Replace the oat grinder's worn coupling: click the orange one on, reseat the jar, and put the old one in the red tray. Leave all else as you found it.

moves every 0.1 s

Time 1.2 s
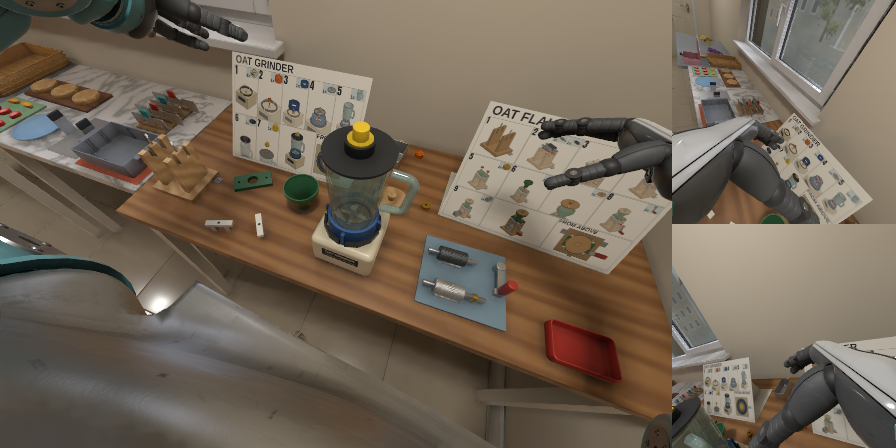C556 R578560322417545534537498593096t515488623i521606624m504606625e599591231 L457538362565555553573474437096t515512623i521394624m504394625e382536300

hold
B495501505
B482502516
B467503529
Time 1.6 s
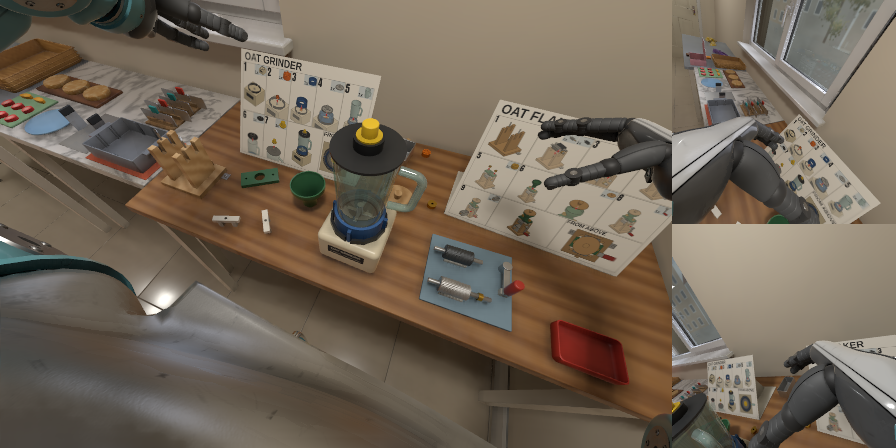C556 R578561322417544534537498593096t515488623i521606624m504606625e599591230 L457539361565555553573474437096t515512623i521394624m504394625e383536302

B455504540
B450505544
B454505541
B464504532
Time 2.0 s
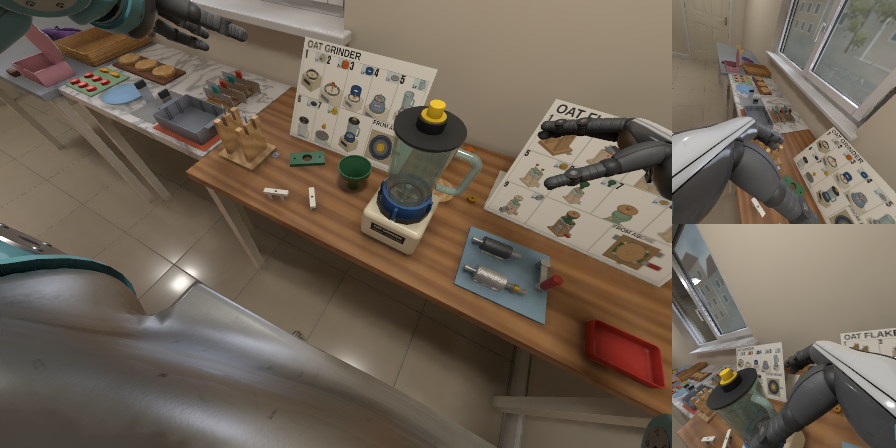C556 R578560322417545534537497593096t515488623i521606624m504606625e601591232 L457538362565554553573474437096t515512623i521394624m504394625e385536304

B479502519
hold
hold
hold
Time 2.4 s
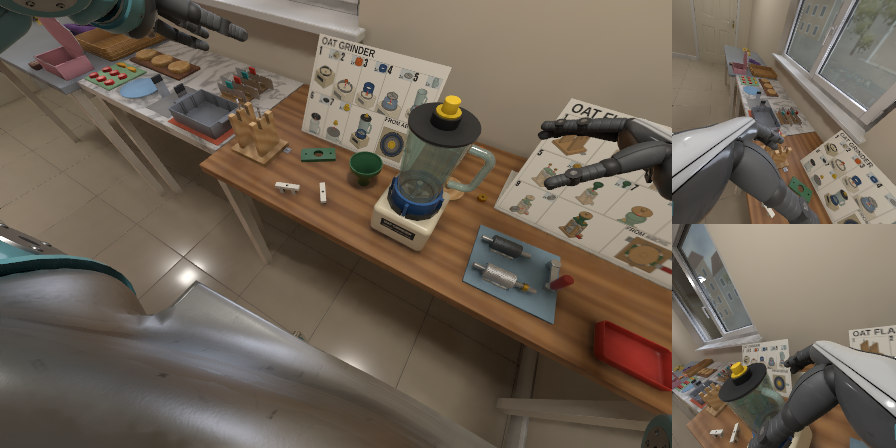C556 R578560322417545534537498593096t515488623i521606624m504606625e598591230 L457538362565555553573474437096t515512623i521394624m504394625e381536299

hold
hold
hold
hold
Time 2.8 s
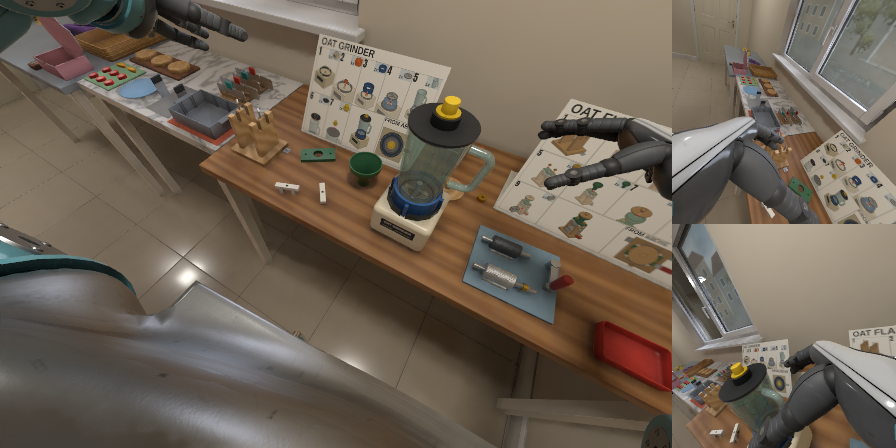C556 R578560322417545534537498593096t515488623i521606624m504606625e599591231 L457538362565555553573474437096t515512623i521394624m504394625e382536300

Lt500501500i500499500
Lt500506498i500493497m500496498
Lt500514493i500485492m500489494
Lt502519488i500481488m500483489
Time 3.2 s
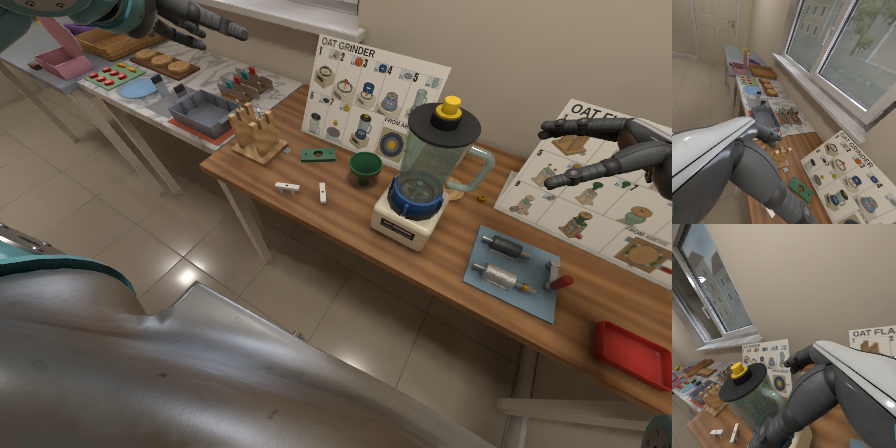C556 R578560322417545534537498593096t515488623i521606624m504606625e599591231 L457538362565555553573474437096t515522619i521386620m504386621e382536300

Lt503518487i500482487m500484488
Lt500511490i500489490
Lt502505494i500494493m500492493
Lt500502497
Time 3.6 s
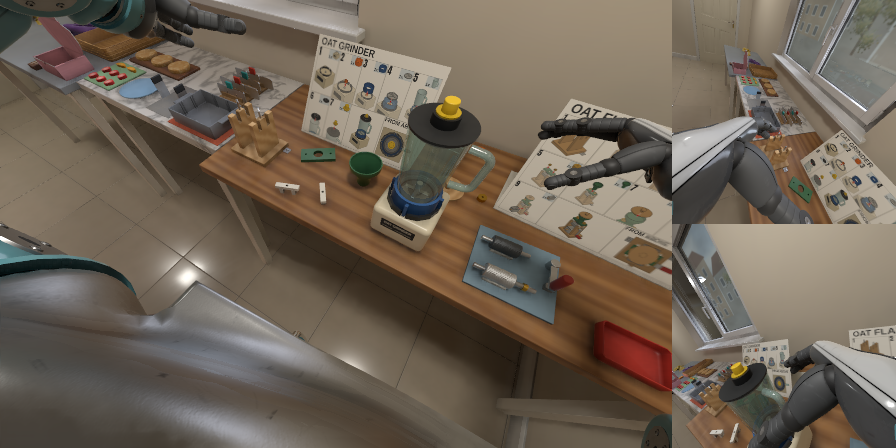C556 R578560322417545534537498593096t515488623i521606624m504606625e599591231 L457538362565555553573474437096t518536607i521371608m504371609e382536300

Lt498500499
Rm500499500
Ri498500500m500488501
Ri496500500m500457488
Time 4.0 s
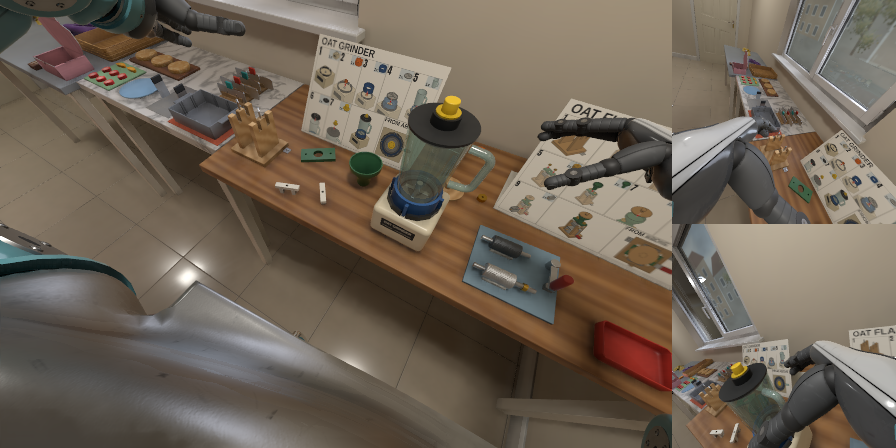C556 R578560322417545534537498593096t515488623i520606624m504597626e599591231 L457538362565555553573474437096t515536606i521370607m504370608e382536300

Ri495500500m501443464
Rm502458455
Ri498500500m502482467
Rm501496486
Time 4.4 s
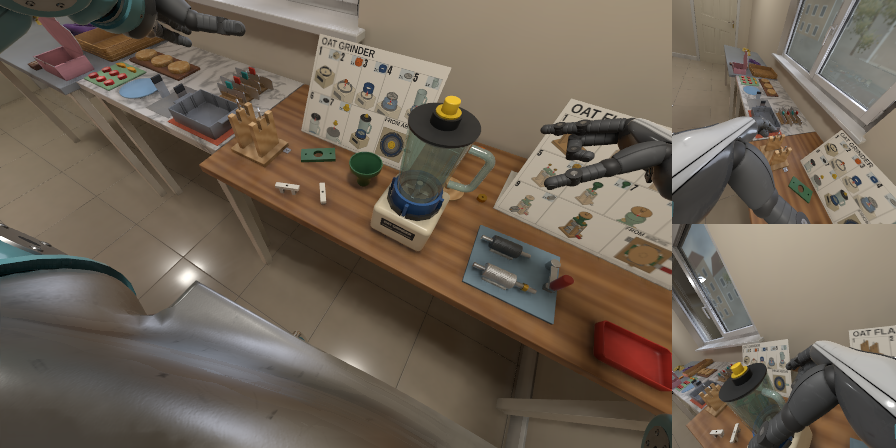C556 R578560322417545534537498593072t515488623i516604624m506545582e599591231 L457538362565555553573474437096t515536606i521370607m504370608e382536300

Rm500498493
hold
Rm500500497
hold
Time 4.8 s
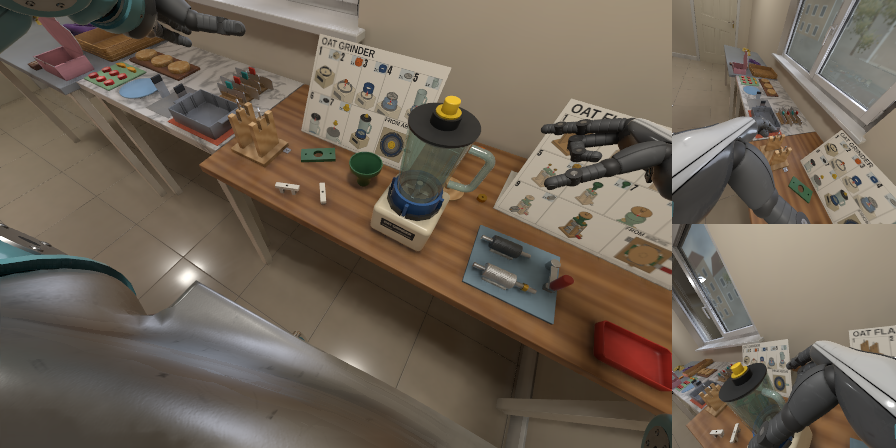C556 R578560322417545534537498593072t515488623i515606624m506543575e599591231 L457538362565555553573474437096t515536606i521370607m504370608e382536300

Re500500500 Le502507503
Le504513506
Le505514507
Le506517508
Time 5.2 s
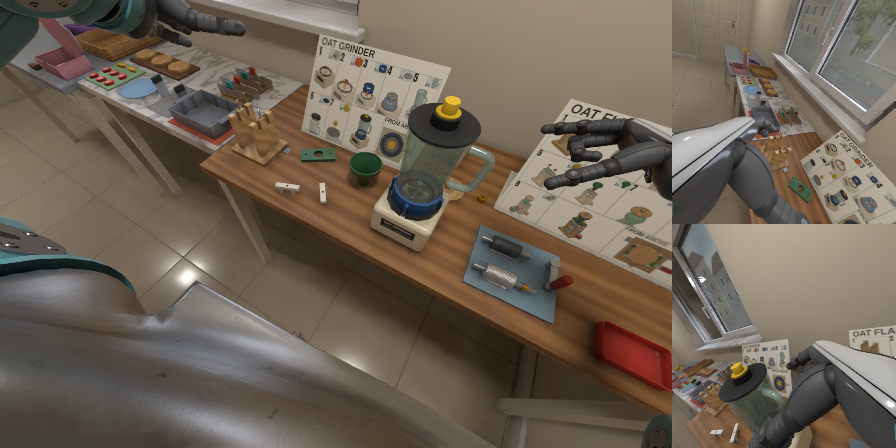C556 R578560322417545534537498593072t515488623i515606624m506544574e599591231 L457538362565555553573474437096t515536606i521370607m504369608e383540302

Rt500501500i500499500 Lt500499501i500501501m500501501e510521511
Rt500506502i500494502 L504502501501501500500t500494506i500507506m500507506e509517509
Rt500511501i500489501 L510506502501503500500t500490509i500509508m500509508e506509506
Rt500514500i500485498 L520511504503505499500t500492506i500505503m500503501
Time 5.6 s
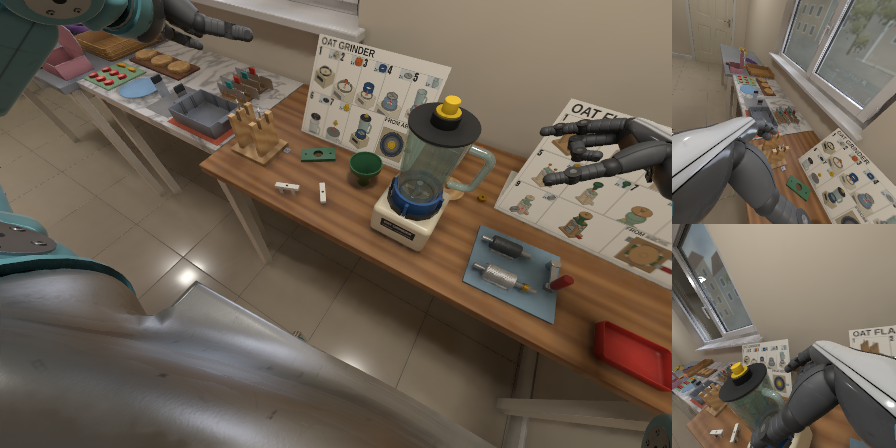C556 R578560322417545534537498593058t515497625i516595626m506544574e599591231 L460540362567554552571475434096t515529613i521377613m504376614e387547306

Rt500511498i500489496 L530517505504508499500t500501499i500502501m500502501
Rt500509493i500490488 L538522506505511499500t500501499i500503502m500504503
Rt500511486i500489485 L543526506506513498500m500503504
Rt500510485i499496492 L546528504507513498500t500498502m500503503
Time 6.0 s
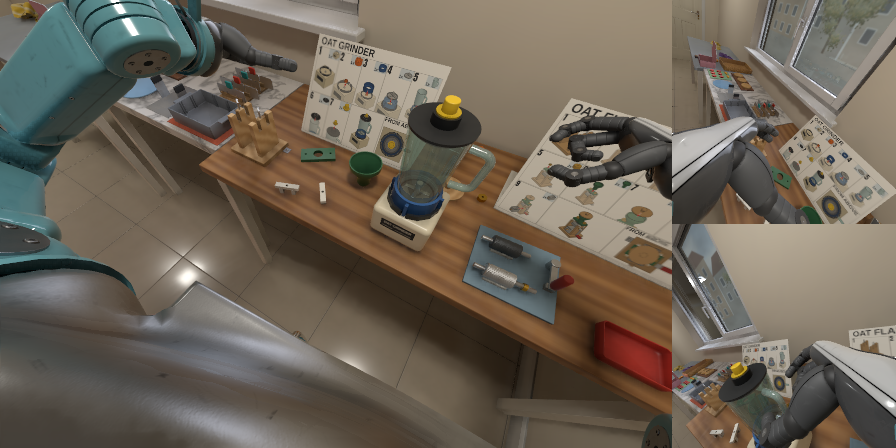C556 R578560322417545534537498593034t516512614i516579611m506544574e599591231 L477550364575549544559480422096t515529613i521381615m504379616e393555310

Rt500504491i501497494 L547529502507513498500t500498502i500501501
Rt499501498i500500499 L546529498507514498500t500498502
Rt500506500i501493498m500500498 L545530494507515498500t500495502i500504502m500503501
Rt500501499i500501500m500499500 L543530488508515498500t500501499i500499500m500501500e514527493
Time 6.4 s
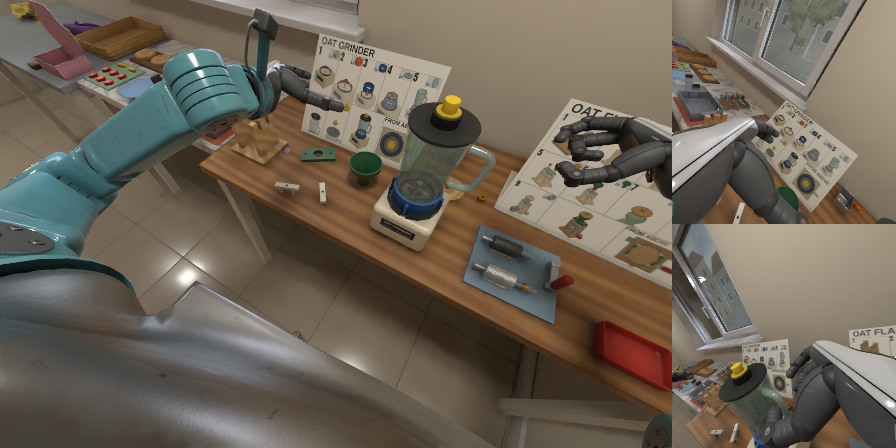C556 R578560322417545534537498593027t515517609i516575609m506544573e599591231 L497562362585543532540487409096t515525616i521383617m504382618e402569311

Rt501506498i501495498m500500499 L540530483508515497500t500500499i500499500m500499500e512525490
Rt501499498i500502499m500500501 L538531478507514497500t500501500m500499500e510525488
L536531474507514498500
L536525477506512498500
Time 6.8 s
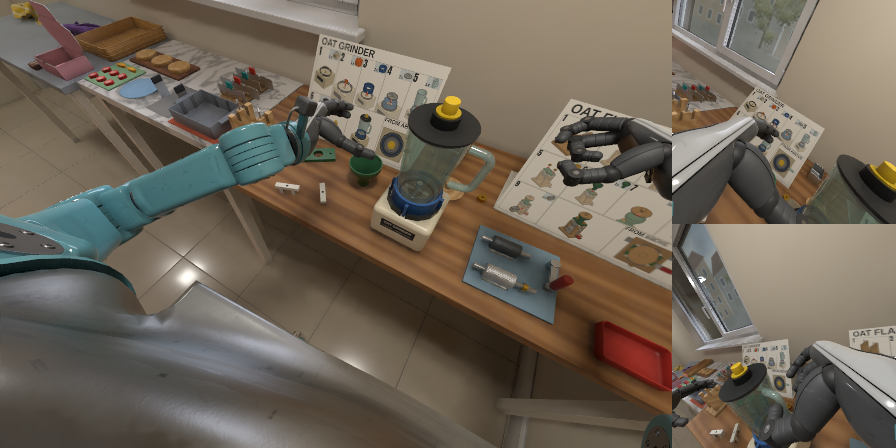C556 R578560322417545534537498593028t517517607i516577608m506543574e599591231 L514575352591537518520497402096t515526616i521381616m504381618e407580307

L535519483504509499500
L530511491502506499500
L522504498
L512501501501501500500
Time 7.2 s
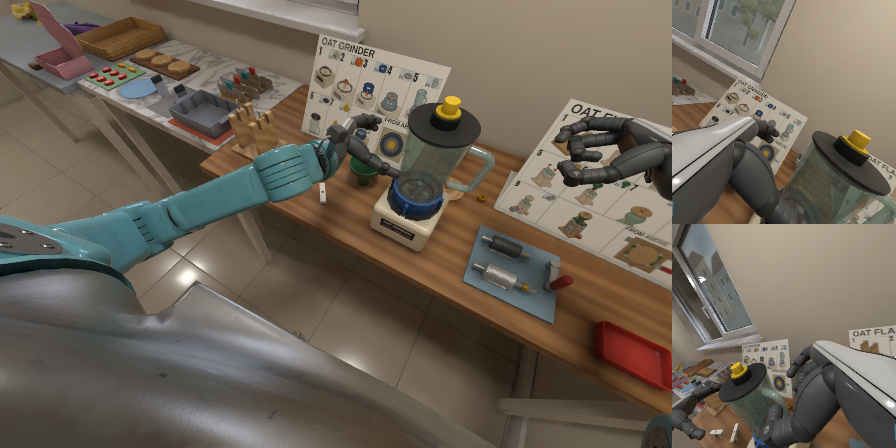C556 R578560322417545534537498593028t517517607i516577608m506543574e599591231 L525579348593536512513500401096t515526616i521381616m504381618e417588306

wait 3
L500500500
hold
hold
L505501501
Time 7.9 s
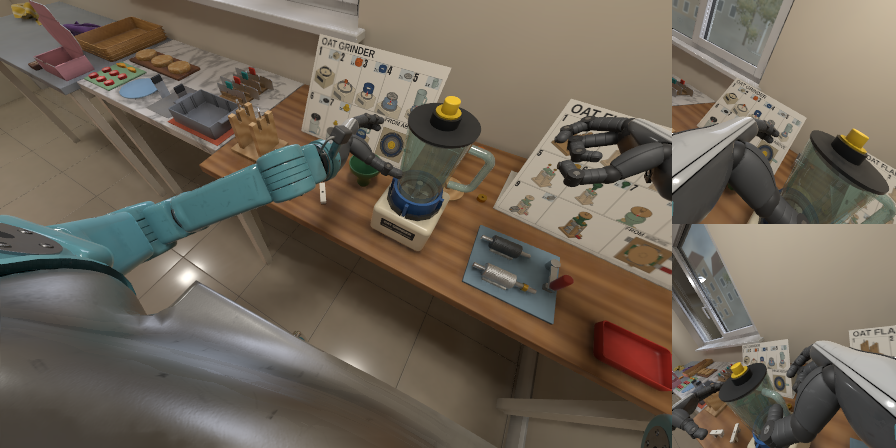C556 R578560322417545534537498593028t517517607i516577608m506543574e599591231 L526579349593536512513500401096t515526616i521381616m504381618e418589306

L511501501e511502505
L518502502
L524502503
L526502503499500500500
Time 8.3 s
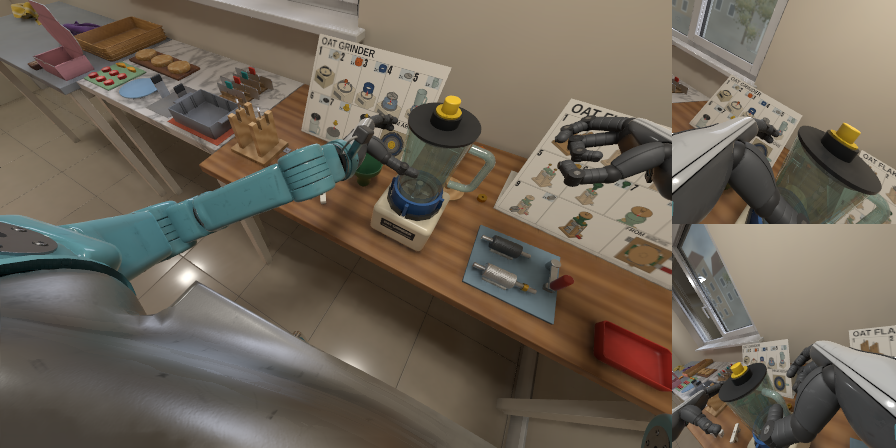C556 R578560322417545534537498593028t517517607i516577608m506543574e599591231 L533579349593536512513500401096t515526616i521381616m504381618e425590308

L526501503
L525501503
L523501503
L518500502e518500503
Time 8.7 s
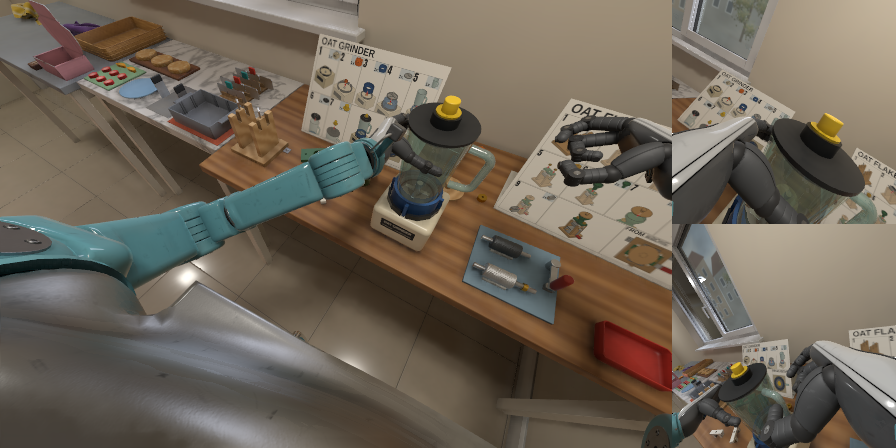C556 R578560322417545534537498593028t517517607i516577608m506543574e599591231 L544580351593536512513499401096t515526616i521381616m504381618e437593309

L513500502e513499503
L507500501e507499501
Le502500500
hold
hold
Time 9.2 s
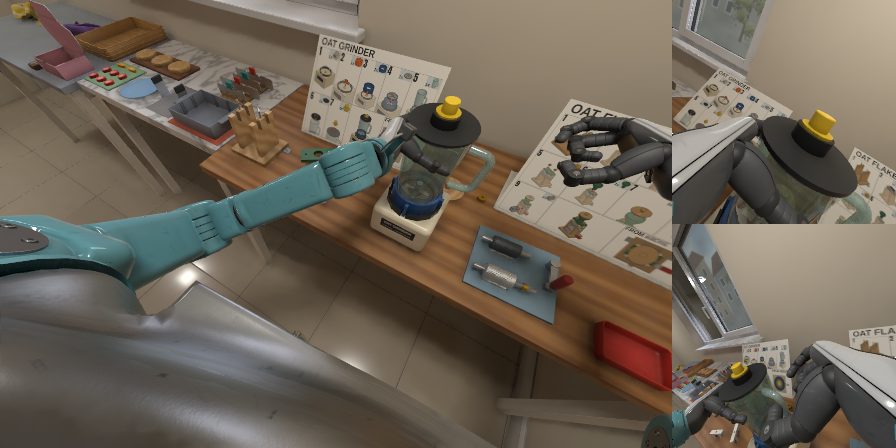C556 R578560322417545534537498593028t517517607i516577608m506543574e599591231 L547580351593536512513500401096t515526616i521381616m504381618e440592310

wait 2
Lt500495503i500506504m500505504
Lt500494503
Lt500497502i500507504m500506504
Lt501502498i500502500m500507503
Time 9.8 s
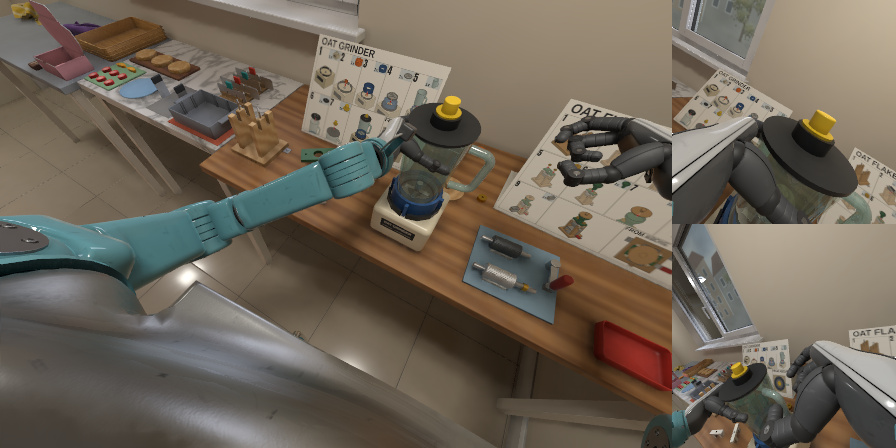C556 R578560322417545534537498593028t517517607i516577608m506543574e599591231 L547580351593536512513500401096t515522618i521386620m504386622e440592310

Li500501500m500507503
Lm500506503
Li500498500m500501501
Lt500487506i500508503m500505501
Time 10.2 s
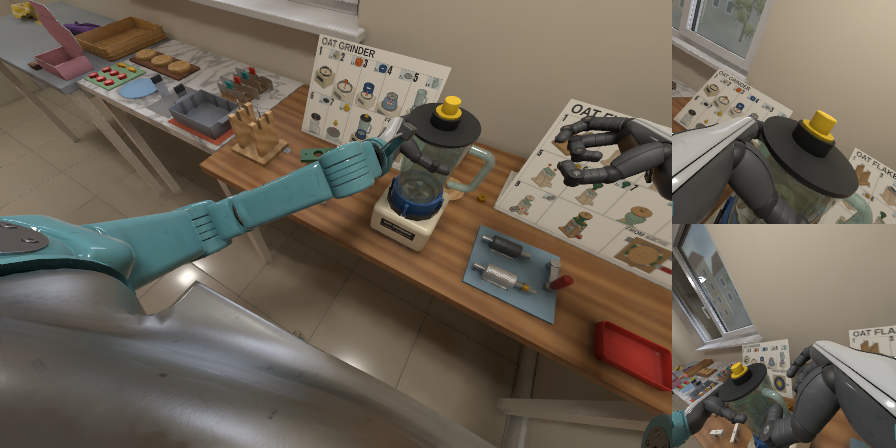C556 R578560322417545534537498593028t517517607i516577608m506543574e599591231 L547580351593536512513500401096t516525615i521386619m504391625e440592310

Lt501472509i499519505m500511501
Lt502461508i499527505m500517501
Lt503465505m500517500
Lt502464505i499524505m500519502
Li499524505
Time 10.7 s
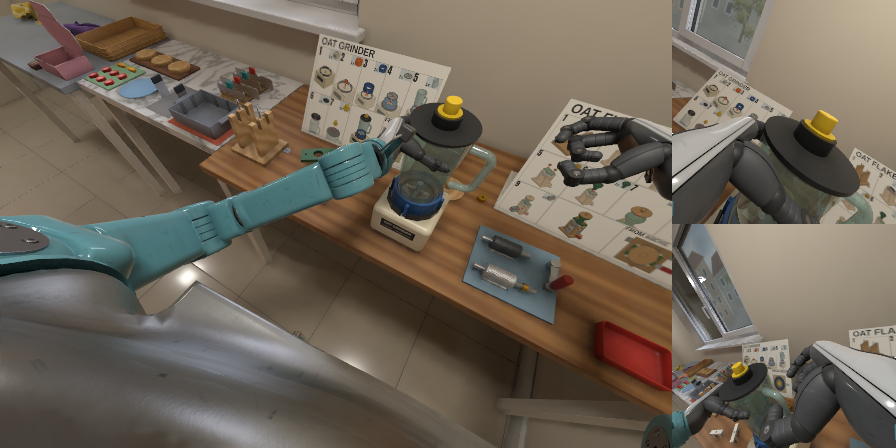C556 R578560322417545534537498593028t517517607i516577608m506543574e599591231 L547580351593536512513500401096t515516620i521392621m504393625e440592309

hold
hold
Rt500505500i500495500 L501494500
L501487500500499499500
Rt500502499i500498499 L500476500500499497500
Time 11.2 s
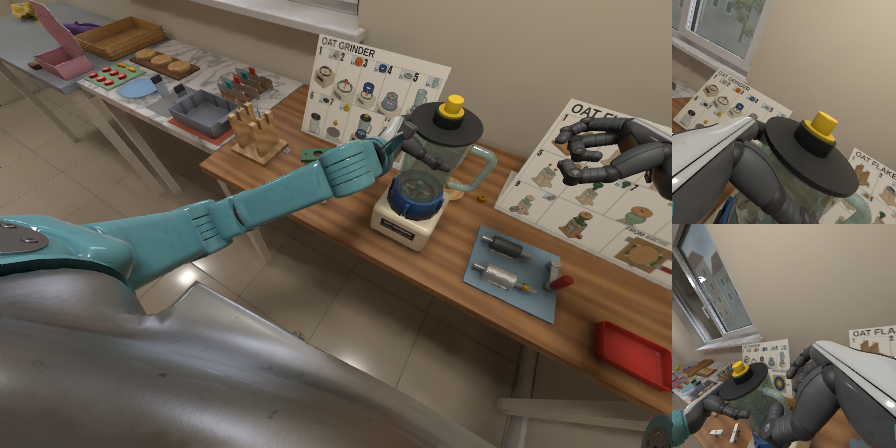C556 R578560322417545534537498593023t516520607i516574608m506543574e599591231 L548579351593536512513500401096t513515621i520391621m503393625e441592309

R499500499t500508498i501492497m500500498 L498466500501500497500t504466504m501521501e504490511
R497504501500500499500t500500499i500499500m500501500 L494462502501500497500e502487514
R494510505499501499500t500504499i501494499m500500499 L491466506500499497500e500488512
R491518510498501498500t500497501i499503501m500500501 L483469513500497497500t506468503i500527505m502523501e493488511
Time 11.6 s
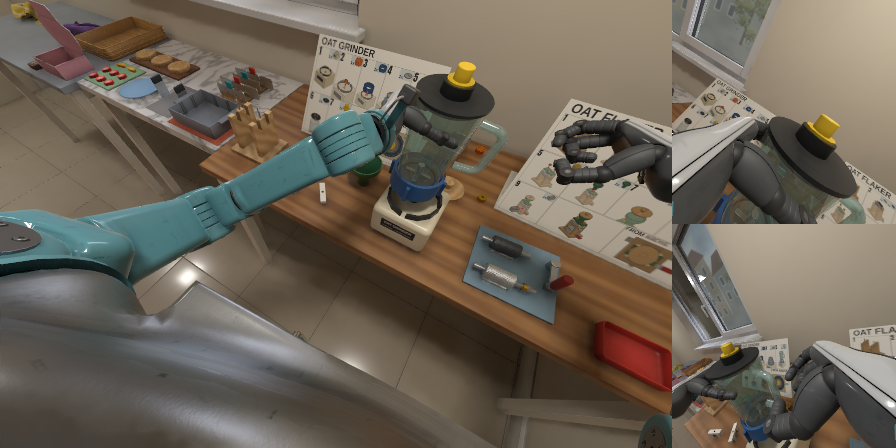C556 R577562323418545534537498593018t516524605i517569607m506544574e598591231 L546565352594532513514500401096t513514622i520390621m502391625e442588314

R487525514498501497500 L474471519501496498500e484486511
R483532518498502496500i499503501 L467472524501496498500e479485510
R480537520498502495500i500501501 L466472525501495498500e478485509
R480540522497503494500 L470475522500495498500t503470503i500529506m502525502e481485508
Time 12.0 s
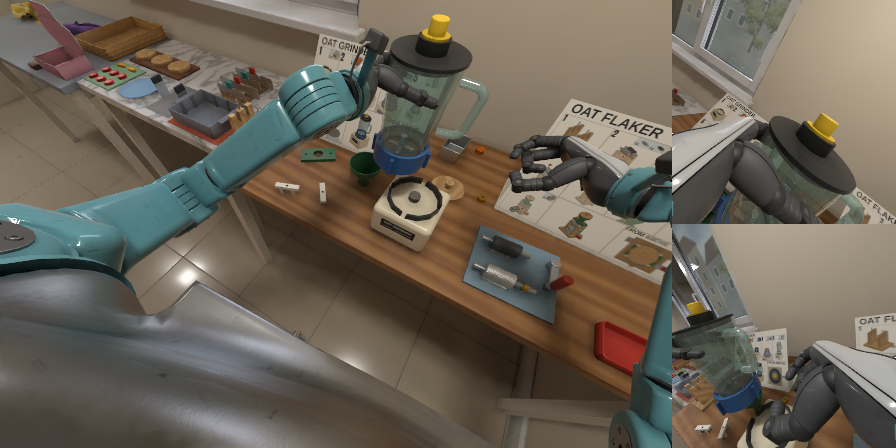C556 R570576330421551534539499592021t516522606i517572607m506544574e592595232 L533554362594529519520500402096t514513622i520389620m502390624e434582318

R481539522497503494500 L475479519500496498500
R480539522497503495500 L481485514
R480540522498502495500 L487489509501498499500t503471503i501530506
R480540521498502495500e490502507 L494493504
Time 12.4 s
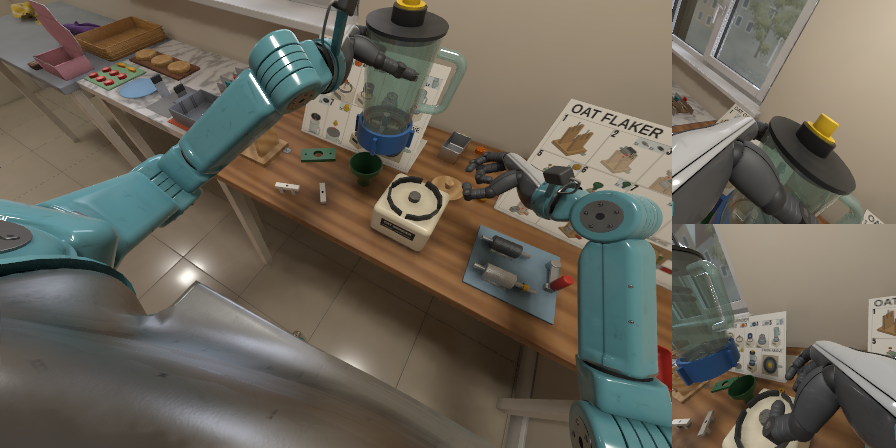C556 R562593340426558534542500591021t516522606i517572608m506544574e584598236 L525548369593528523524500403096t514513622i519389620m502390624e429578320

R480538520497503495500e498498508
R482534517498503496500e503495508 Lt503472503m502526502
R484528514499502497500e503494507
R489521508e500497505
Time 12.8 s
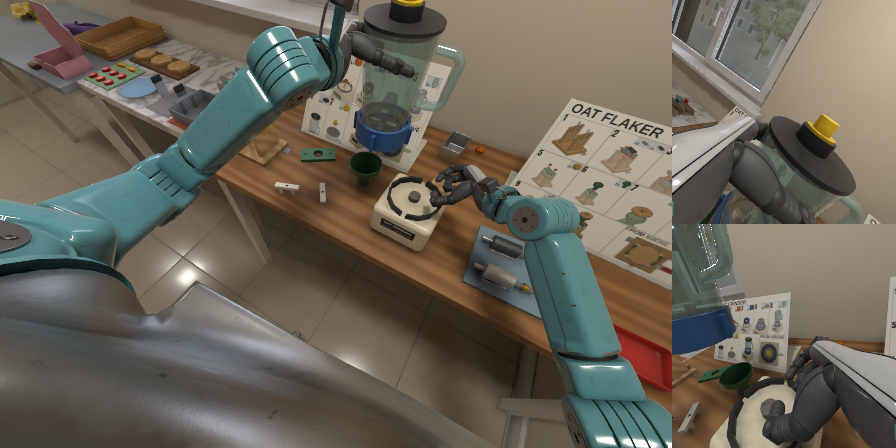C556 R554609348431564534545500589021t516522606i517572608m506544574e584596239 L525547369593528523524500403096t513513622i520389621m502390624e429578320

R492513504
R495507502 Lt504473503i500531506m503527502
hold
hold
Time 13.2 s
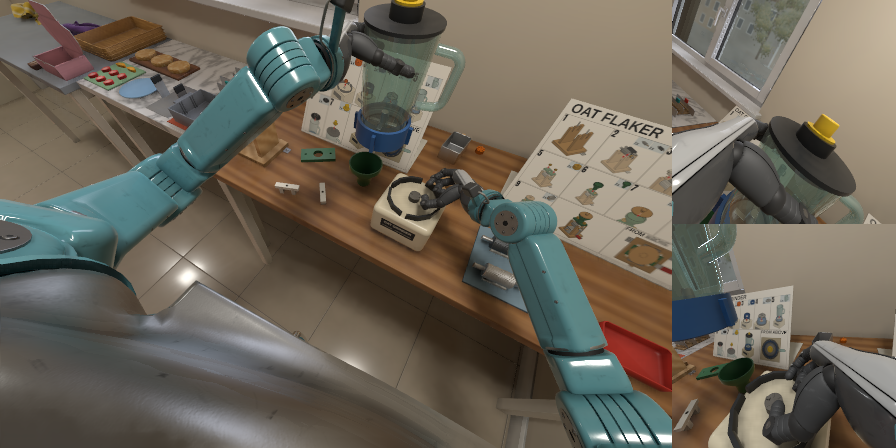C556 R552612350431564535545500589021t516522606i517572608m506544574e583596240 L525548369593528523524500403096t513513622i520389621m502391624e429578320

hold
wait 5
R500499499 L499497498
Lt504474503i500531505m502528502
L500497499
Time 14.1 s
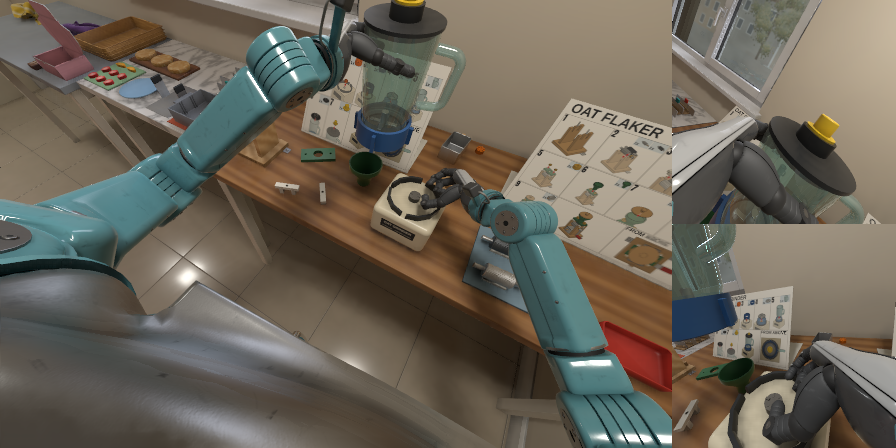C556 R552612350432564535545500589021t516522606i517572608m506544574e583596240 L525547369593528523524500403096t514513622i520389621m502391624e429578320

hold
hold
hold
hold
R495503502e502497503
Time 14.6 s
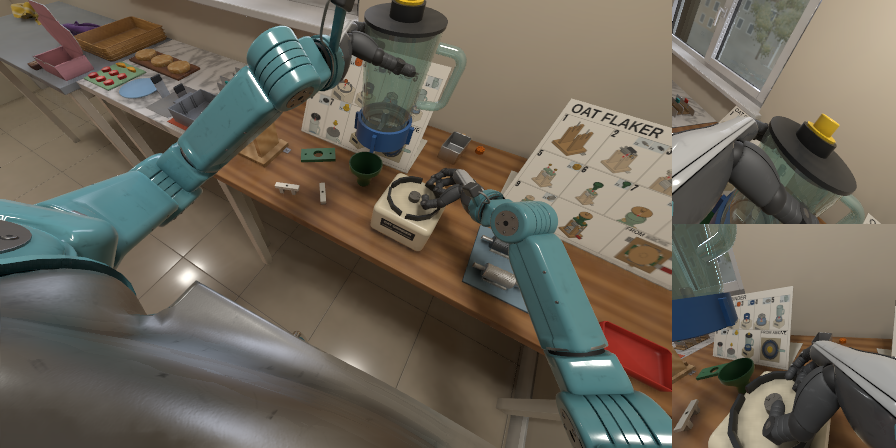C556 R552612350432564535545500589021t516522606i517572608m506544574e583596240 L525547369593528523524500403096t514514622i520390621m502391625e429578320

R491507504e503496505
R490511504e499498504
R491513503
R494514501 Lt502473503i500531505
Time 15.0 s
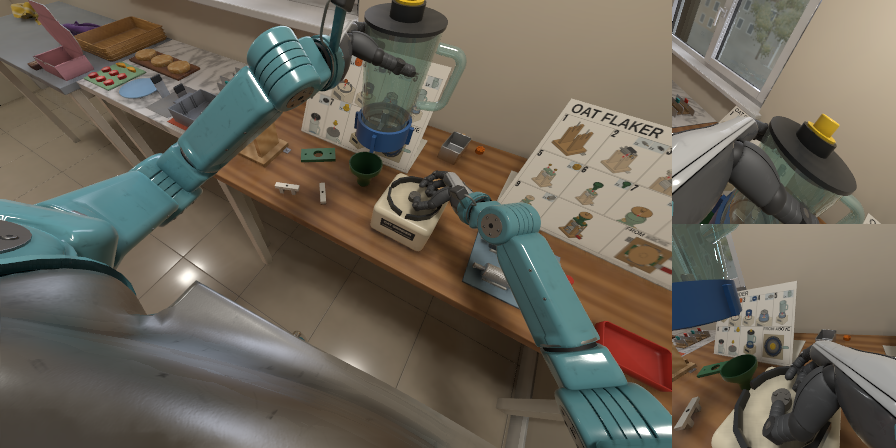C556 R548617351432564535545500589021t516522606i517572608m506544574e583595241 L525547369593528523524500403096t514514622i520390621m502391625e429578320

R498513499
R500507499
hold
hold
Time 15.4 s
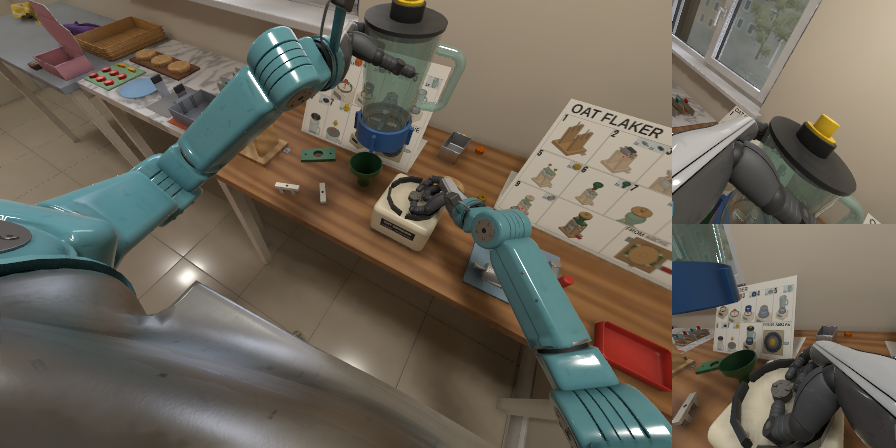C556 R548620351432564535545500589021t516522606i517572608m506544574e582596241 L525547369593528523524500403096t514514622i520390621m502391625e429578320

hold
Rt501504500i500495500
Rt501505500
Ri501495500
Ri501495500
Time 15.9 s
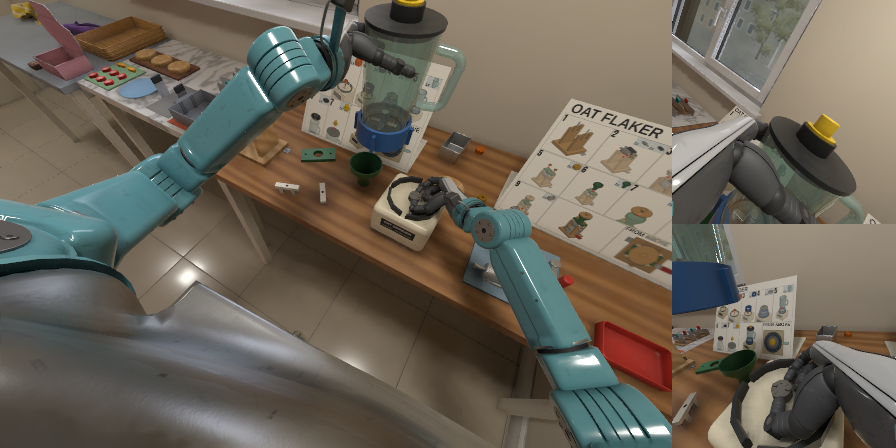C556 R548620351432564535545500589014t517526606i517567608m506544574e582596241 L525547369593528523524500403096t514514622i520390621m502391625e429578320

Rt500497500i501495500
R500500500t500498500i500499500
Rt500504498i500495497m500500498
Rt501511497i502490495m500500497
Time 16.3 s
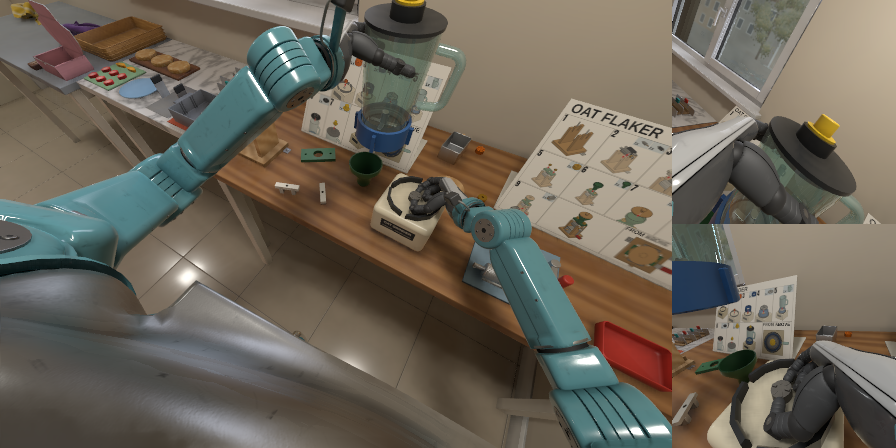C556 R548620352432564535545500589013t517526606i518564607m506544573e582596241 L525547369593528523524500403096t514514622i520390621m502391625e429578320

Rt501513496i502488494m500500497
Rm500500497
Rt501514495i502486494m500500497 Li500532505
Ri503486493m500500497
